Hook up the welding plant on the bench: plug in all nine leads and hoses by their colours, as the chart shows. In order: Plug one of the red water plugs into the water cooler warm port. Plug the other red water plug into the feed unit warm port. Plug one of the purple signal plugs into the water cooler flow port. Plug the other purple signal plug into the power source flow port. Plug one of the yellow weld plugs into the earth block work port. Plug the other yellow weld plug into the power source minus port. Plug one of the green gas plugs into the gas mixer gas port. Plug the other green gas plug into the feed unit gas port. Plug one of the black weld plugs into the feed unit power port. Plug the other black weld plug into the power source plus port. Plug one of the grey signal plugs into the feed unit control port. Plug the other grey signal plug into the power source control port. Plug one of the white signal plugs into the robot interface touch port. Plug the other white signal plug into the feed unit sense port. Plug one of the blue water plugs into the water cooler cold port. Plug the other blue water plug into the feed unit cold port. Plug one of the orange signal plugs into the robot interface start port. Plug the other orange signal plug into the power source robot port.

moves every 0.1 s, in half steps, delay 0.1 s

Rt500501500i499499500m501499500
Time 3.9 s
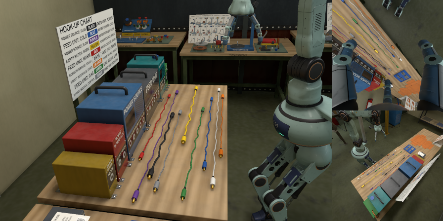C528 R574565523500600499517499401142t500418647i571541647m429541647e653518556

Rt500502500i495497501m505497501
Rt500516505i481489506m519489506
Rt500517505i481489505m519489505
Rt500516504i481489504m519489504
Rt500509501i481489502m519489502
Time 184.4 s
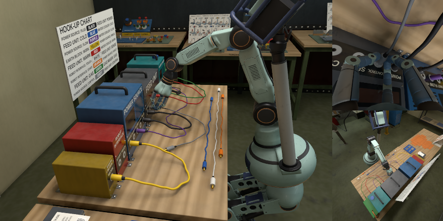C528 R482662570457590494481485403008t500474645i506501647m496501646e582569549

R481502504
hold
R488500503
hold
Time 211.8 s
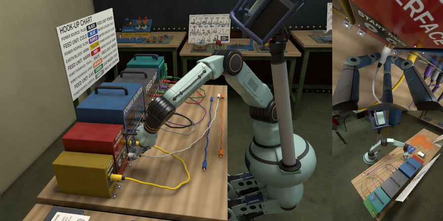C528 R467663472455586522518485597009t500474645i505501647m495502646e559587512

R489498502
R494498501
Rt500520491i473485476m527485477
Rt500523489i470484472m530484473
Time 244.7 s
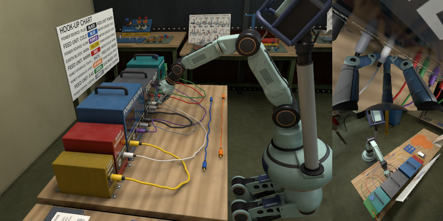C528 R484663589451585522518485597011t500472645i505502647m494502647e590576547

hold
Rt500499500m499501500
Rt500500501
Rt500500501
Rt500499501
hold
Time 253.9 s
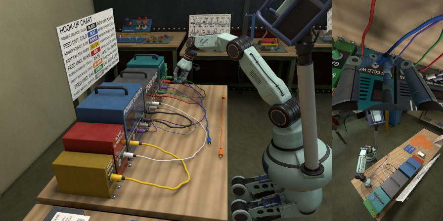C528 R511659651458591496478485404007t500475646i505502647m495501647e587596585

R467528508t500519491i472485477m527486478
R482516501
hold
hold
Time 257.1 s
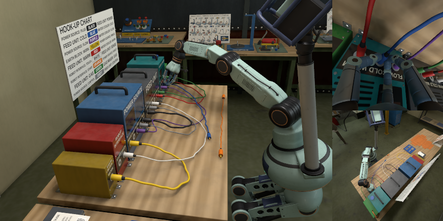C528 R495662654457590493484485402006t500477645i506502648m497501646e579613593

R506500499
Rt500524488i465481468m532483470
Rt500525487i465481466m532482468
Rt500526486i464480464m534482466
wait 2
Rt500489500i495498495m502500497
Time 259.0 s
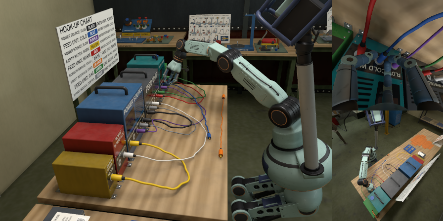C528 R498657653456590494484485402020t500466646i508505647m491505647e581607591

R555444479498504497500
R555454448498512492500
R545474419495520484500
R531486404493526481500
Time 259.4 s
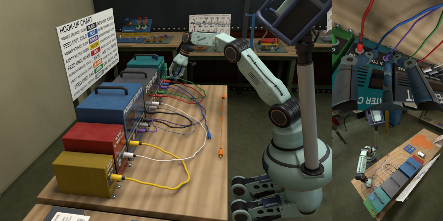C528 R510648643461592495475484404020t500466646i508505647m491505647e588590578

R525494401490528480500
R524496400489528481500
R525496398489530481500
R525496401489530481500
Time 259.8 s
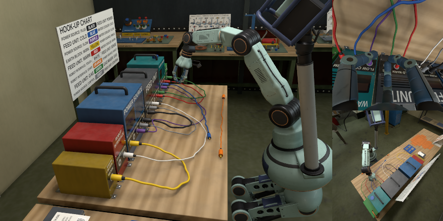C528 R516647621473596496452483414020t500466646i508505647m491505647e594578562

R525498401486528480500
R523502402485528483500
R525504401484528484500
R526504400484528484500
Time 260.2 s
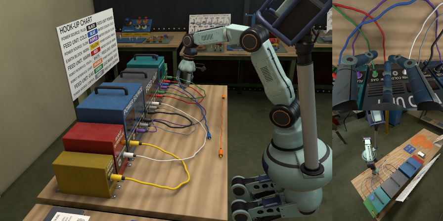C528 R523647599484598491433482428020t500466646i508505647m491505647e599572551

R524508404484528484500
R524510404483528487500
R525512406481528488500
R527514405479528489500
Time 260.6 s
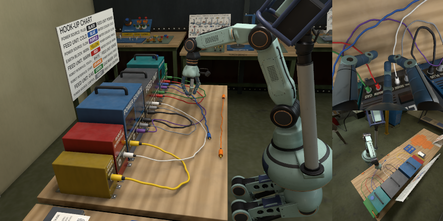C528 R528649580490598483419482444020t500466646i508505647m491505647e604569545

R526516407479526489500
R528520406480526491500
R528522406480528491500
R528522406479528492500
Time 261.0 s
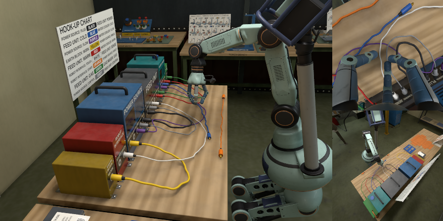C528 R535653559493596472408483465020t500466646i508505647m491505647e611566540

R526522407480526493500
R528522406478526495500t500500501
R529524408479526496500
R526530419480524498500
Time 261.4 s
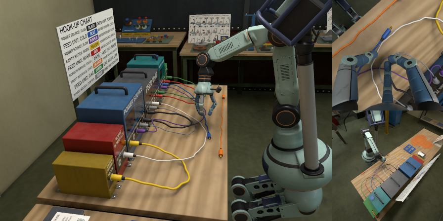C528 R541658539491591459402484487020t500466647i508505647m491505647e619564536

R522536431483520499500
R511542461490512499500
R503540486
R501526497
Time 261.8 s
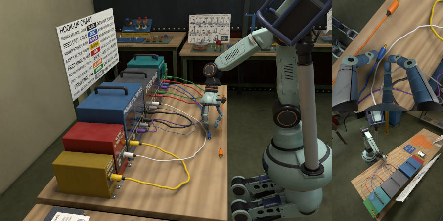C528 R546667526486587453401485501020t500466647i508505647m491505647e622564535

hold
hold
hold
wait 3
R491514501499502498500
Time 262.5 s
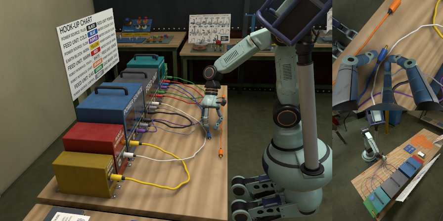C528 R546668526486587452401485501020t500466647i508505647m491505647e622564535

R484528500498504497500
R487534501
R494532501
R498528501
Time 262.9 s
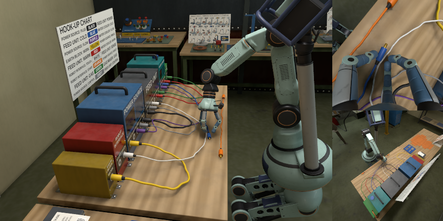C528 R543673526487587452401486502020t500466647i508505647m491505647e616565537

R500520500
R500510500
hold
Rt500499500
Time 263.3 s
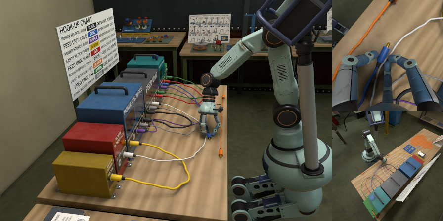C528 R543677526487587452401487503019t500467646i508505647m491505647e613566538

hold
Rt500505500i495497500m504497500
Rt500504501
R498502501m505497500
R497502499t500505500i494497499m506497499
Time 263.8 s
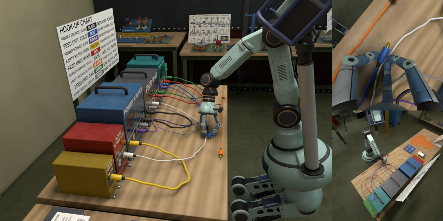C528 R543677527488587452401487503014t500470647i506503648m493503648e613566538

Rt500506500i494497499m507497499
Rt500506500
Rt500507498i488495493m512495493
R497504499t500519492i474486480m526486481
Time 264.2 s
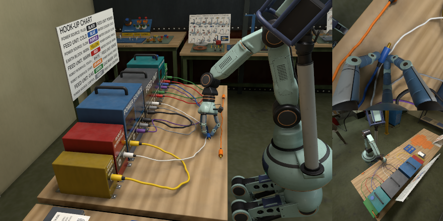C528 R543677527487587452401487502011t500473647i506502649m494502649e613566538

R497502499t500529485i463480466m537480466
R500482500t500531484i461480462m539479462
R498460501498502501500t500530484
R494442513498510501500t500524488i467483471m533483471
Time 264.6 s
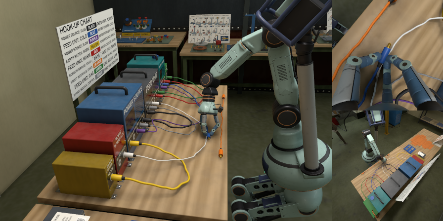C528 R543675527487587452401486503007t500476646i504501648m495501648e616565537

R484438528500518500500t500521490i470485475m530484475
R476448542500528500500
R472462550500534500500t500522489i468484473m532483473
R469470553500536500500t500521490i470484475m531484475
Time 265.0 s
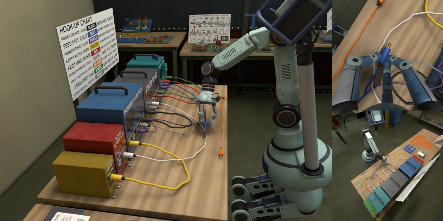C528 R539663534479586454403486519007t500476646i504501648m495501648e621564535

R469470553501536502500
R470470555501536502500
R471472552500536500500
R469476553500536500500
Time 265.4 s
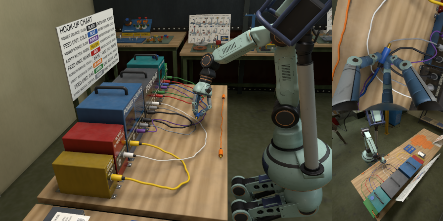C528 R532656546467586462412486545007t500476646i504501648m495502649e621564534

R469478553503536501500
R471480552503536501500
R471482552501538502500
R471488552501536502500
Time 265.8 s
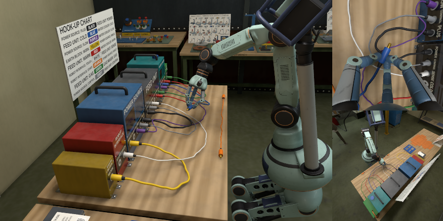C528 R525652556459586471425486565007t500476646i504501648m495502649e620564535

R471492552500536500500
R470496551500536500500
R470498551503538501500
R472502550503538501500t500522490i468483473m532483473
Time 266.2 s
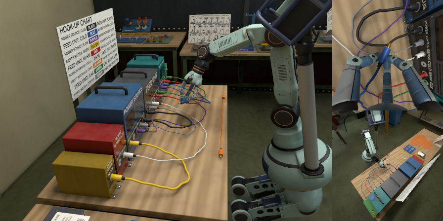C528 R518650568453586483446487583007t500476646i504501648m495502649e617565536

R470506551501536502500t500525487i466482468m535481468
R469510549501536502500t500528485i463480464m537480464
R469512549501536502500t500525487i466482468m535481468
R470514548503536501500t500527485i463480464m537480464
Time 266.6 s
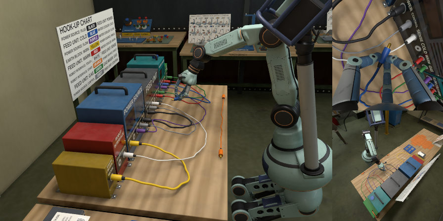C528 R511651581450586499474486596007t500476646i504501648m495502648e611566540

R470516551503536501500t500528485i462480462m539479462
R470516551500538500500
R469516549500536500500
R466522544503532501500t500528485
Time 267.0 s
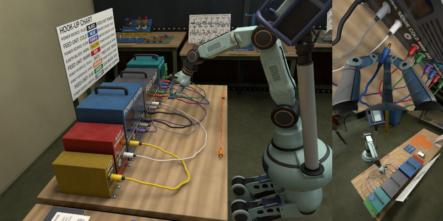C528 R504655593452587513502486599006t500476646i504501648m495502648e603570545

R463528539503528501500
R463530524501516502500
R469528511
R483518503t500526487i464481466m537480466
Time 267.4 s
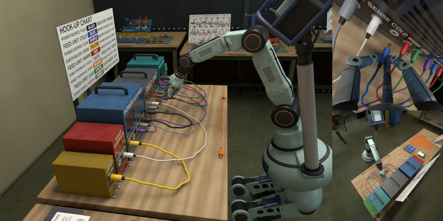C528 R497660600454586521517485597006t500476646i504501648m495502649e596573548

Rt500520491i470484475m531484475
hold
hold
hold
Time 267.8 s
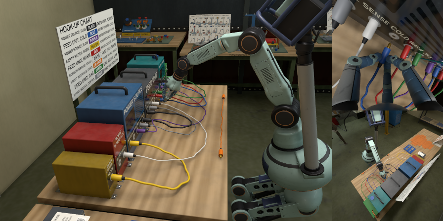C528 R495663600454586522518485597007t500476646i504501648m494502649e594574549

hold
hold
R488498503500502500500
R477496504499502498500
R476500503
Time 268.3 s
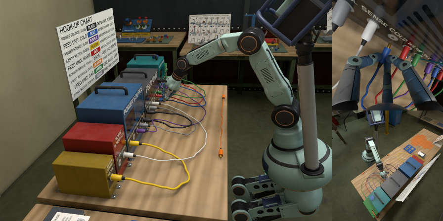C528 R493662600454586522519485597007t500476646i504501648m494502649e593575549

R480500502
R486498504
R490500503
hold
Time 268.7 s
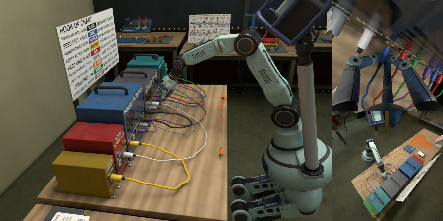C528 R489662601455587521518485597007t500476646i504501648m494502649e590577551

R497500499t500522490i469483473m532483473
Rt500525488i466482469m535481468
Rt500527486i463480464m538480464
Rt500528485i462480462m539479462
R492500502
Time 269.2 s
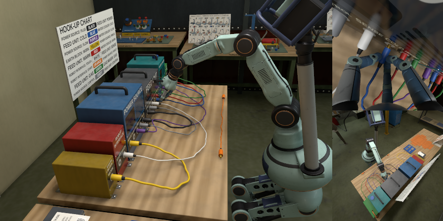C528 R489662601455587521518485597006t500476646i504501648m494502649e589577551

R488500503m539479461
R483500503
R483500503
R481500504
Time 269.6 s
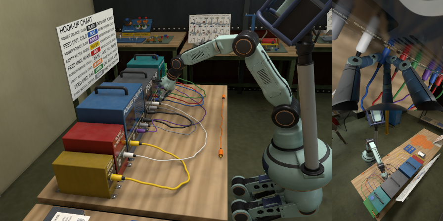C528 R487662601455587521518486597006t500476646i503501648m494501649e588578552

R478500506
hold
R488500503
hold
hold
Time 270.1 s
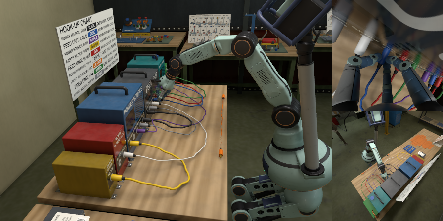C528 R486662601456587521518486597006t500477645i502501648m493502649e587579552

R498500501
R506500499
R506500499501502502500
Rt500525487i465481466m537480465
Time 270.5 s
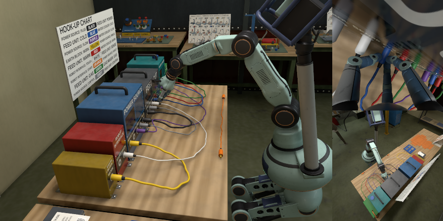C528 R486662601455587522519485597006t500477645i503501648m494502649e588578551

R504500500t500526486i464480464m538480463
Rt500528485i463480462m539479461
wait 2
Rt500491499i494497494m509497493
Rt500484499i507505501m495504500
Ri507506501
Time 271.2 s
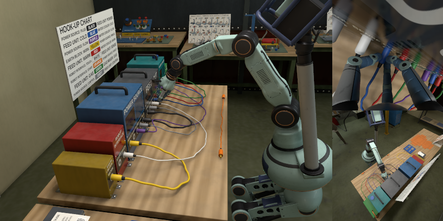C528 R486662602455586522519485597009t500473645i505500648m494501648e588578551

Rt500486500i503504499m498503499
Rt500498501
Rt500503502
hold
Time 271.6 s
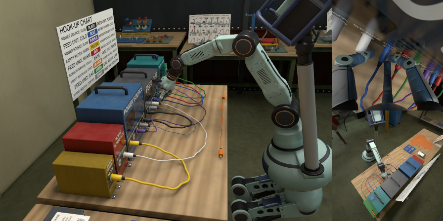C528 R487662601455586522519485597024t500460645i508505647m491505647e588578551

hold
Rt500502500
Rt500501500
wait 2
R507482500
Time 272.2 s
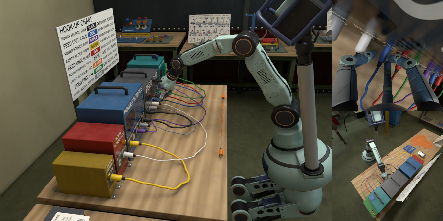C528 R487662601455587522519485597021t500464646i508505646m491505647e588578551

R518462499
R537446492
R554444482500496500500
R560456460500486500500
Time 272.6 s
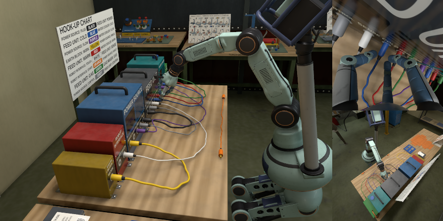C528 R491655601455586522519485597021t500464646i508505646m491505647e593575549

R556472438499476498500
R549486426499468498500
R545494419499464498500
R542498419499464498500
